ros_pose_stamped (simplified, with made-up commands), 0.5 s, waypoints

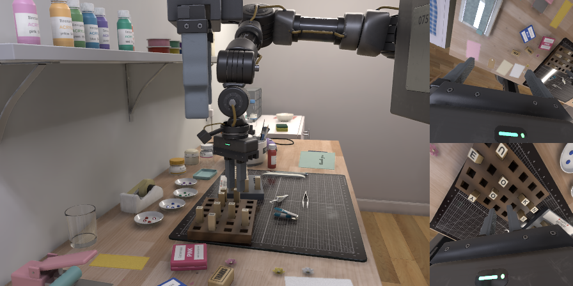R 504 -158 815, -1 0 -100, 68 -73 0, 24. L 558 298 1071, 0 0 -100, 0 -100 0, 110. Base. Camera 537 675 1106, 2 -98 -22, -100 -2 -2
right_pose: {position: {x: 0.5035, y: -0.1577, z: 0.8148}, orientation: {x: -0.931, y: -0.366, z: 0.003, w: 0.000}}
right_gripper: {position: 0.0240}
left_pose: {position: {x: 0.5585, y: 0.2981, z: 1.0709}, orientation: {x: 1.000, y: 0.000, z: 0.000, w: 0.000}}
left_gripper: {position: 0.1100}
base: {forward: 0.0000, left: 0.0000, turn_left: 0.000}

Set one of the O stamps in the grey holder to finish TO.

right_pose: {position: {x: 0.5151, y: -0.1295, z: 0.8009}, orientation: {x: -0.765, y: -0.644, z: 0.001, w: 0.002}}
left_pose: {position: {x: 0.5586, y: 0.2982, z: 1.0709}, orientation: {x: 1.000, y: 0.000, z: 0.000, w: 0.000}}
